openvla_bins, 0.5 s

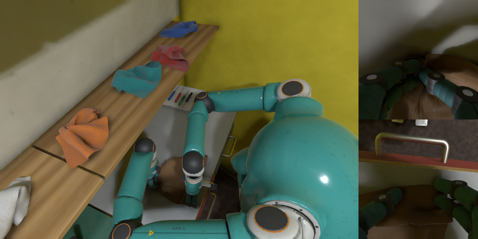R 62 304 849, 8 71 70, -28 69 -67, 40, tips 0 -29 146, 12 28 146, -12 28 146. L -105 264 904, 6 71 71, 42 -66 62, 0, tips 0 9 147, 12 -6 147, -12 -6 148. Base. Camera 1659, -7 -70 -71

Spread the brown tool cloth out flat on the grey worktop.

128 128 128 128 128 128 83 128 128 128 128 128 128 128 128 128 119 122 127 128 128 128 0 128 125 127 128 130 127 128 130 127 128 128 128
